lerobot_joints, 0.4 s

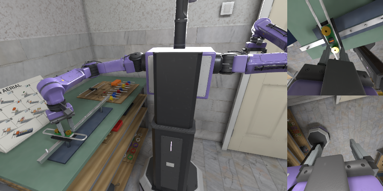R joints 77 105 130 122 -15 -144 79, 322 -442 1066, 0 0 -100, 0 -100 0, 94. L joints 110 107 -113 89 134 -115 -98, -367 459 902, 0 0 -100, 86 -52 0, 33. Torso joints 702. Base. Camera -732 -41 1315, 85 28 -45, 28 -96 -5
{"right_j1.pos": 76.9, "right_j2.pos": 104.7, "right_j3.pos": 129.8, "right_j4.pos": 122.3, "right_j5.pos": -15.2, "right_j6.pos": -143.6, "right_j7.pos": 78.6, "right_grip.pos": 100, "left_j1.pos": 110.2, "left_j2.pos": 106.7, "left_j3.pos": -113.4, "left_j4.pos": 89.4, "left_j5.pos": 133.8, "left_j6.pos": -115.1, "left_j7.pos": -97.7, "left_grip.pos": 35, "t1.pos": 702.1, "forward.pos": 0.0, "left.pos": 0.0, "turn_left.pos": 0.0}

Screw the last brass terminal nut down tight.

{"right_j1.pos": 76.9, "right_j2.pos": 104.8, "right_j3.pos": 129.9, "right_j4.pos": 122.4, "right_j5.pos": -15.2, "right_j6.pos": -143.6, "right_j7.pos": 78.7, "right_grip.pos": 100, "left_j1.pos": 110.0, "left_j2.pos": 106.8, "left_j3.pos": -113.3, "left_j4.pos": 89.1, "left_j5.pos": 133.8, "left_j6.pos": -115.1, "left_j7.pos": -97.4, "left_grip.pos": 0, "t1.pos": 702.0, "forward.pos": 0.0, "left.pos": 0.0, "turn_left.pos": 0.0}
